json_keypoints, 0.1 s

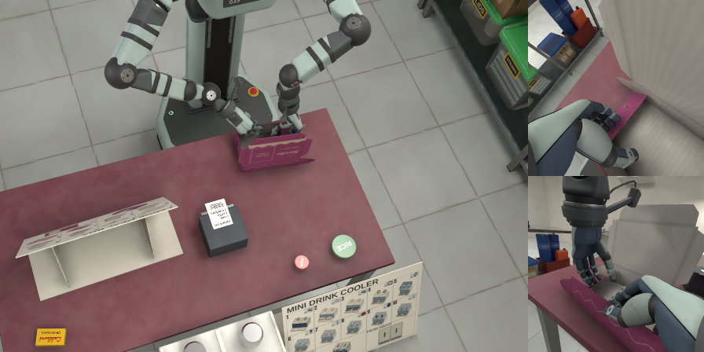R 402 -30 48, 2 68 -74, 99 10 12, 0, tips 14 36 104, 17 45 105, 3 42 104, -9 39 102. L 462 26 57, 8 -53 -85, -28 -83 49, 48, tips 12 -9 105, 18 -69 105, 3 -70 106, -11 -71 102. Base. Camera 1336 -567 1876, -37 24 -90, 35 93 11
{"right": {"points": [399.3, -110.6, 136.7, 392.1, -30.6, 47.1, 411.9, -28.6, 49.5], "thumb": [13.9, 36.2, 103.7], "index": [16.8, 44.9, 105.1], "middle": [2.9, 41.8, 104.3], "ring": [-9.4, 38.7, 101.7]}, "left": {"points": [452.1, 89.2, 158.1, 452.3, -2.3, 73.3, 471.5, 54.2, 39.9], "thumb": [12.2, -8.9, 104.6], "index": [17.8, -69.4, 105.2], "middle": [3.2, -70.2, 105.5], "ring": [-10.6, -70.6, 102.1]}, "base": [0.0, 0.0, 0.000]}

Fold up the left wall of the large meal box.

{"right": {"points": [398.6, -110.4, 134.6, 390.9, -30.8, 44.6, 411.1, -28.8, 47.0], "thumb": [14.9, 69.2, 82.7], "index": [16.0, 23.7, 93.9], "middle": [4.6, 32.6, 98.6], "ring": [-8.9, 35.2, 99.9]}, "left": {"points": [455.9, 59.3, 145.5, 447.3, -20.7, 50.3, 471.5, 36.5, 23.9], "thumb": [12.3, -8.9, 104.6], "index": [17.8, -69.3, 105.2], "middle": [3.2, -68.7, 104.5], "ring": [-10.6, -69.9, 102.1]}, "base": [0.0, 0.1, 0.000]}
